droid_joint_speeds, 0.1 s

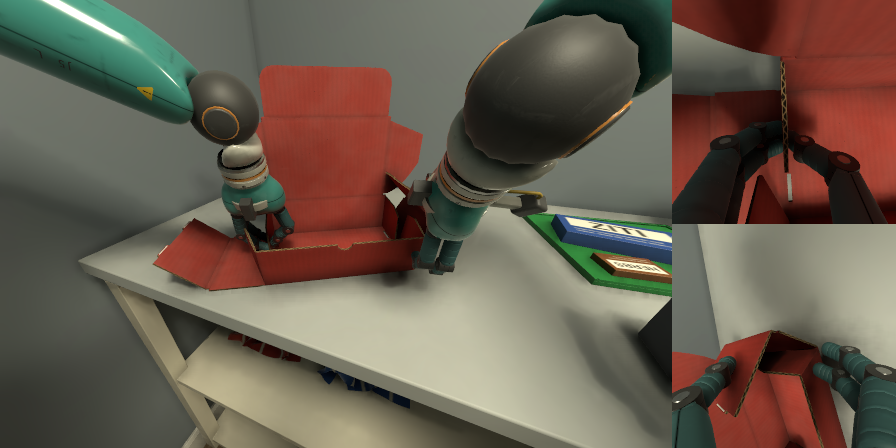R joints 114 41 -127 119 -139 61 135, 499 -137 894, 65 -10 -75, -74 14 -66, 89, tips 0 -62 146, 12 49 147, -12 39 144. L joints 94 44 -101 91 -110 55 -10, 554 125 843, 36 1 -93, 5 -100 1, 0, tips 0 7 144, 12 -7 145, -12 -6 146. Torso joints 483. Base. Head 0 28. Camera 198 0 1067, 88 0 -47, 0 -100 0

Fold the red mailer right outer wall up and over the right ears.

[-0.27, 0.33, 0.13, 0.06, -0.49, -0.28, -0.57, 0.34, 0.000, 0.040, 0.000, 0.000, 0.000, 0.000, 0.000, -0.019, 0.006, -0.05, -0.03, -0.01, -0.05, 0.01, -0.03, -0.02, 1.00, 0.000, 0.000, 0.000, 0.000, 0.000, 0.000, 0.000, 0.000, 0.000, 0.009, 0.000, 0.000, 0.00, 0.00, 0.00]
